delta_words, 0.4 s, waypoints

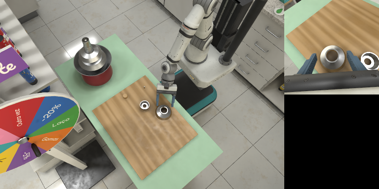R 131 1175 495, -6 75 -66, -100 0 9, 76. Base. Camera 1274, 0 90 43, 100 0 0

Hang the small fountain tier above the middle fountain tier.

R left 2 down 44 near 16 close 13 B500500500
